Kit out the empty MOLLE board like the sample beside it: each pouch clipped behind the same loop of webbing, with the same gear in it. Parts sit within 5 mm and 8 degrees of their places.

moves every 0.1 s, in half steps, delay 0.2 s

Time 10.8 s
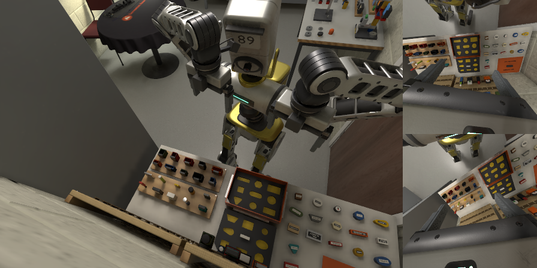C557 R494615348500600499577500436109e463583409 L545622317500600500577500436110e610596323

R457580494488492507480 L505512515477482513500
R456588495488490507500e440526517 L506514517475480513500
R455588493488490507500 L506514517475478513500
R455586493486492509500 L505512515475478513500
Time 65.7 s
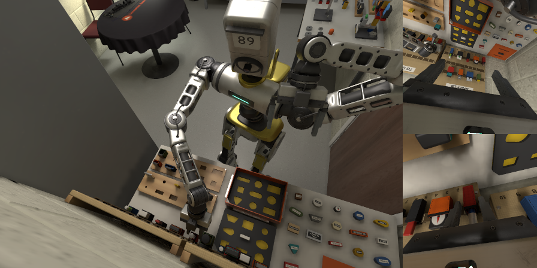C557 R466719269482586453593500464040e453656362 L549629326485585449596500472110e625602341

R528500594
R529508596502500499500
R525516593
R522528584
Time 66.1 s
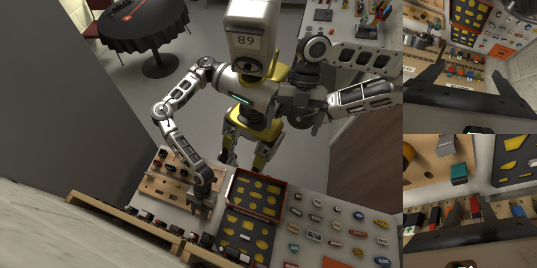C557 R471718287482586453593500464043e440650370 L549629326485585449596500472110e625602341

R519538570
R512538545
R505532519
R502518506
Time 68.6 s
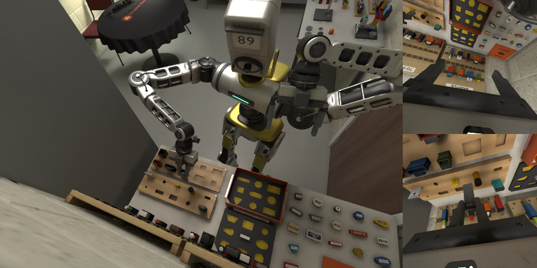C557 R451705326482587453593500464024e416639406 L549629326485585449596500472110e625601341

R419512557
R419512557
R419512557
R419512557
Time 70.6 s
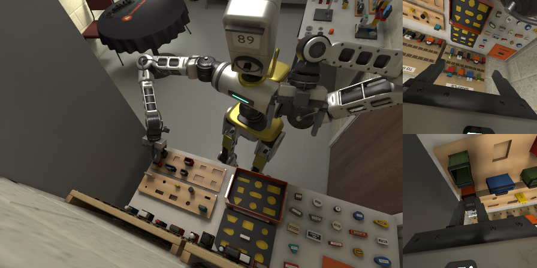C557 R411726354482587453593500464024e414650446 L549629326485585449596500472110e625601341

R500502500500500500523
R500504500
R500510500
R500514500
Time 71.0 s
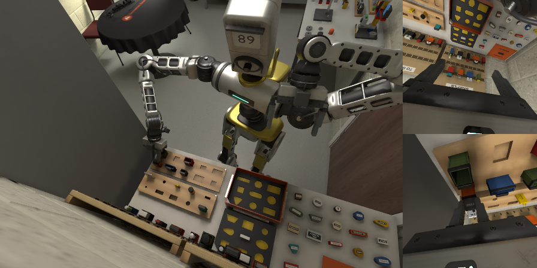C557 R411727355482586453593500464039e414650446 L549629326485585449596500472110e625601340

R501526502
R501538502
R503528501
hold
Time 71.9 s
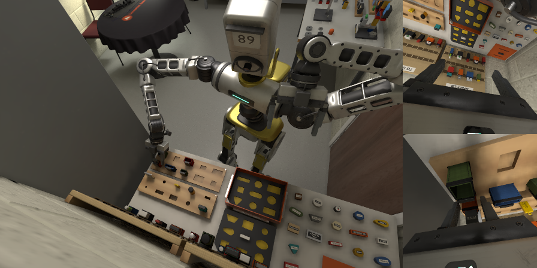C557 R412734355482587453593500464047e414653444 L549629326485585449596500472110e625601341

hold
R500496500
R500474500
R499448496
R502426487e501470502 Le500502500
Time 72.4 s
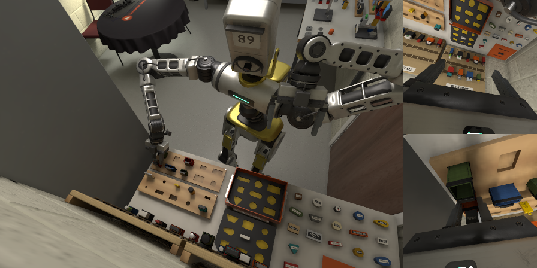C557 R412733355482587453593500464033e414653444 L549629326485585449596500472110e625601341

R505414473
R507414455
R509422442
R511432430
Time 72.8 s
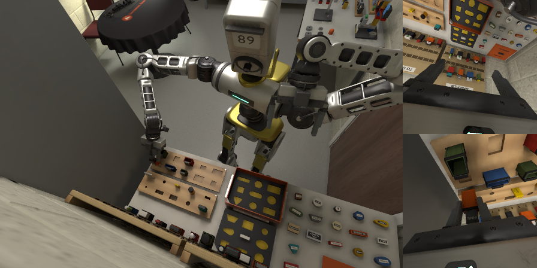C557 R412718352482586453593500464033e414647445 L549629326485585449596500472110e625601341

R512440421
R512444417500502500500
R512446417e507466419
R512448417e512468421
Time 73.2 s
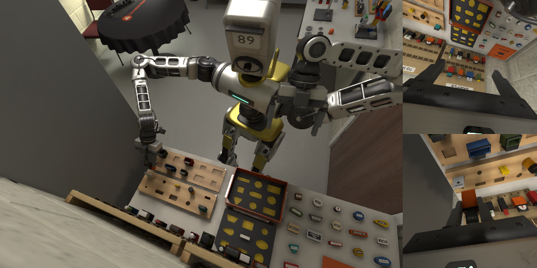C557 R414703337482587454593500464033e413641432 L549629326485585449596500472110e625601341

R512448417e516474422
R514448414e521480422
R514448414e527480422
R512448417
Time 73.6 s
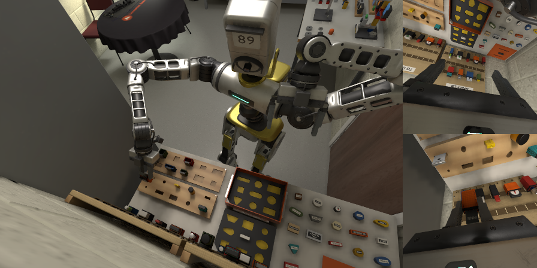C557 R417691318482587454593500463033e415634414 L549629326485585449596500472110e625601341

R510446417
R509444418
R506444423
R503450437
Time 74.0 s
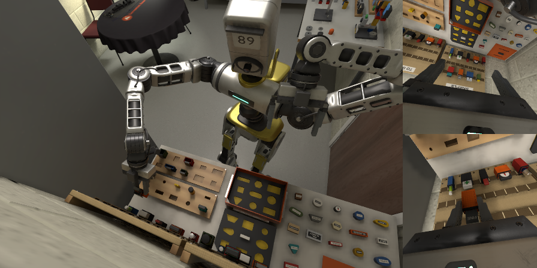C557 R420679299482587454593500464033e422630396 L549629326485585449596500472110e625601341

R498460454498500501500
R496476476
hold
hold
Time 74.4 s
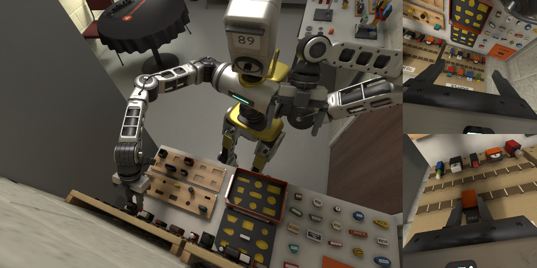C557 R421668285482587454593500464033e432629382 L549629326485585449596500472110e625601341

hold
R495502493
R493506486
R496514489
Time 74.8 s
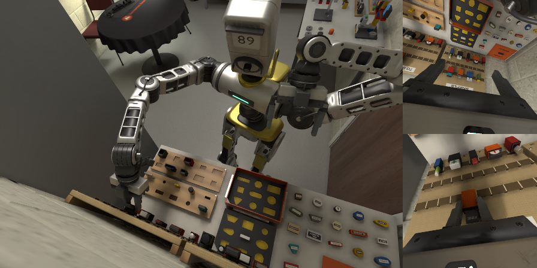C557 R421667284482587453593500464033e433628382 L549629326485585449596500472110e625601341

R498522494
R499538496
R498546501
R498544501
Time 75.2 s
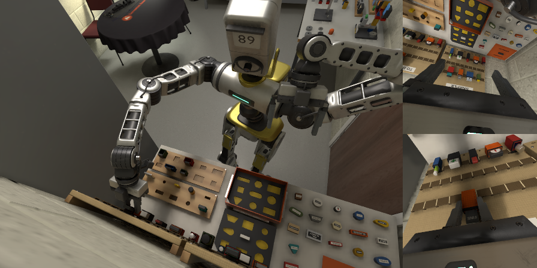C557 R420669283482587453593500464034e434630380 L549629327485585449596500472110e625601341

R500532500
R501518502
R500508500
hold
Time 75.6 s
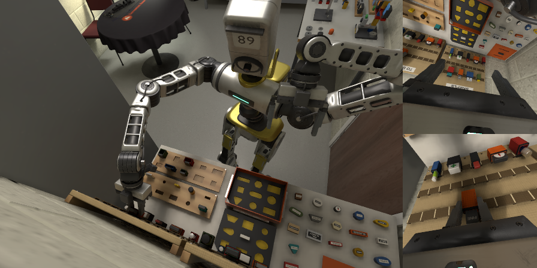C557 R420678283482587453593500464033e432633381 L549629326485585449596500472110e625601341

hold
R500504500502500499514
R501502504
R505500515
R513504529
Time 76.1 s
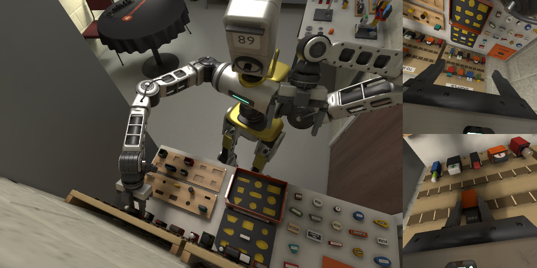C557 R420679283482586453593500464048e432634381 L549629326485585449596500472110e625601341

R522520548
R529536562500500500493
R530552566e467498555
R531564563e472506546
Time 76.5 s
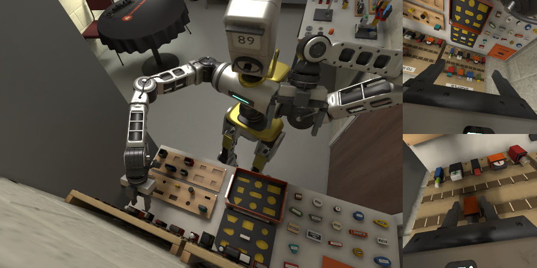C557 R423681289482586453593500464047e427632387 L549629326485585449596500472110e625601341

R532572559e478512538
R533576556
R531576555
R529576551
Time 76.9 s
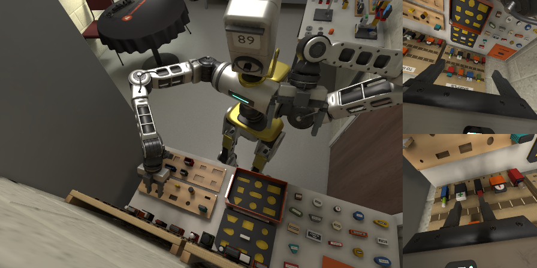C557 R430694303481586453593500464040e421634397 L549629326485585449596500472110e625601341

R529578549
R528578547
R523578541
R518572532
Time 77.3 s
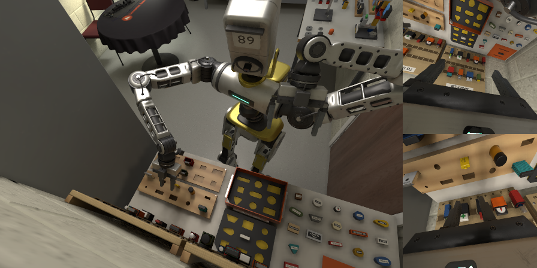C557 R436711315482586453593500464040e418640402 L549629326485585449596500472110e625601341

R511554519
R503536509
R501518502
hold
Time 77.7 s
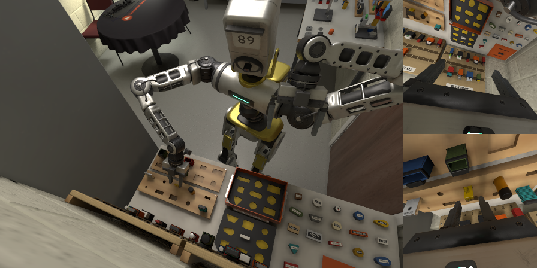C557 R441727322482586453593500464040e416648403 L549629326485585449596500472110e625601341

hold
hold
hold
R500500500500500500475
hold
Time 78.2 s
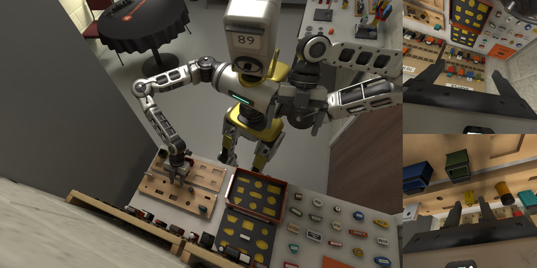C557 R441729322482587453593500464040e416650403 L549629326485585449596500472110e625601341

hold
hold
R500496500
R500482500
R500462500
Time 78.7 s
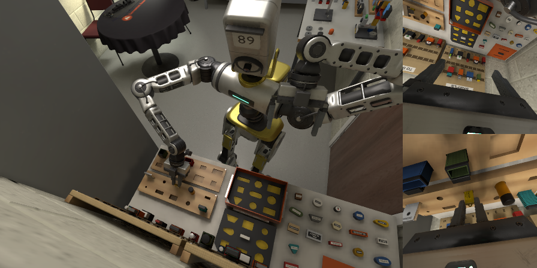C557 R441729322482586453593500464021e416650403 L549629326485585449596500472110e625601341

R500440500
R501424504e498450518
R508430523e496452529
R518448543
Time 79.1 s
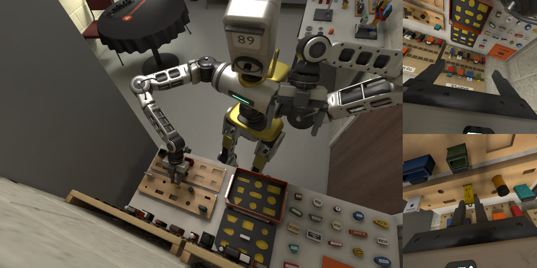C557 R441721322482586453593500464021e416645405 L549629326485585449596500472110e625601341

R523484562
R525514570
R522526556
R516522537
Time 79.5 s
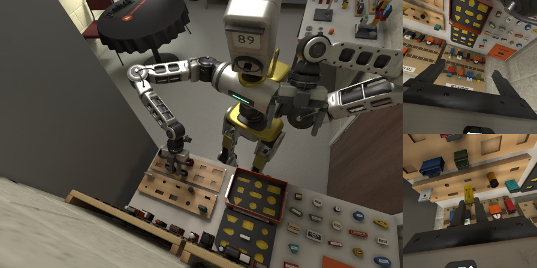C557 R444710331482586453593500464021e415638412 L549629326485585449596500472110e625601340

R509514518
hold
hold
hold
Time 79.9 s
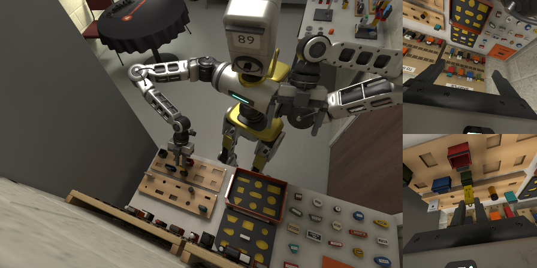C557 R448714340482586453593500464021e413641417 L549629326485585449596500472110e625601340

R500512500
R500526500
R500548500
R500562500
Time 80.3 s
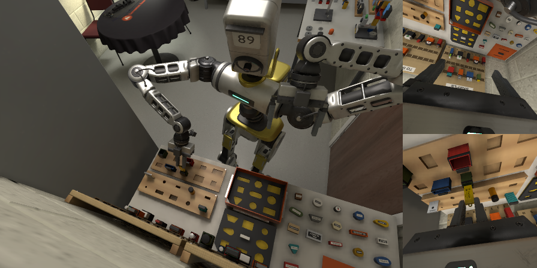C557 R448716340482587453593500464021e413642417 L549629326485585449596500472110e625601340

R500550500
R501528502
hold
R500502500
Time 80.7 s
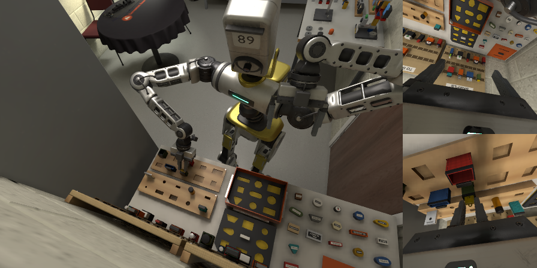C557 R448727340482587453593500464021e413649414 L549629326485585449596500472110e625601340

hold
R500500500
R500500500500500500523
R500502500
R500504500
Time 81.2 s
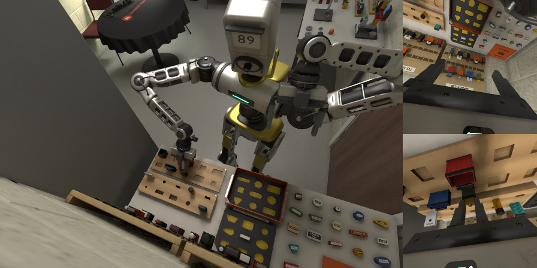C557 R448728340482586453593500464021e413650414 L549629326485585449596500472110e625601341

R501508502
R501514502e501500496
R501528502
R501538502
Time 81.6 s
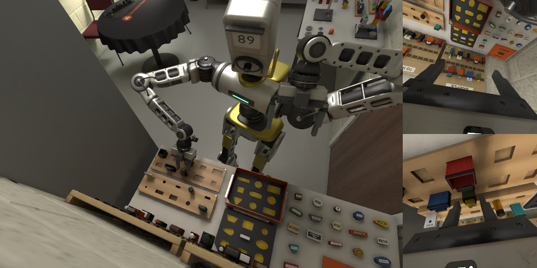C557 R448729340482587453593500464044e413650414 L549629326485585449596500472110e625601341

R501528504
hold
hold
hold
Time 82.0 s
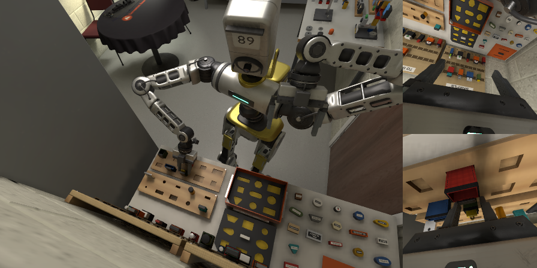C557 R448735341482587453593500464044e414654412 L549629326485585449596500472110e625601341

R500500500500500500480
hold
hold
hold
R500496500
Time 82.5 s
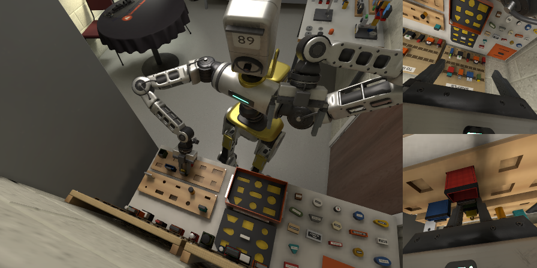C557 R448735341482587453593500464030e414654413 L549629326485585449596500472110e625601341

R499474498
R501448496
R501426485
R502414471
R505414456
